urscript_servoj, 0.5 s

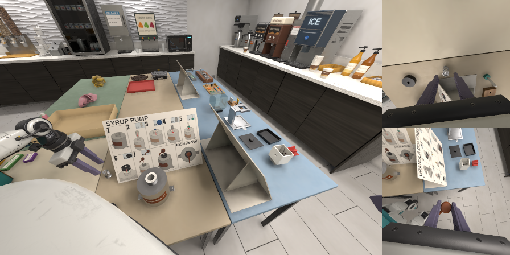R joints 125 63 -94 125 -71 89 33, 387 -217 360, 26 15 -95, 50 -87 0, 32. L joints 115 128 -117 102 -90 80 -68, 217 572 87, 21 -21 -96, 70 72 0, 48. Torso joints 396. Base. Head 30 40. Camera 144 42 594, 66 38 -64, 50 -87 0
servoj([2.1790, 1.1061, -1.6341, 2.1793, -1.2329, 1.5491, 0.5836]) # right
rq_move(190) # right
servoj([1.9986, 2.2349, -2.0388, 1.7871, -1.5759, 1.3954, -1.1792]) # left
rq_move(159) # left
set_torso([0.396])
set_base([0.000, 0.000, 0.0000])
set_head([0.5223, 0.6978])

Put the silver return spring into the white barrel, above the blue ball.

rq_move(210) # right
servoj([2.0014, 2.2292, -2.0859, 1.7840, -1.5876, 1.3496, -1.1795]) # left
set_base([0.000, 0.000, -0.0003])
set_head([0.5206, 0.6973])
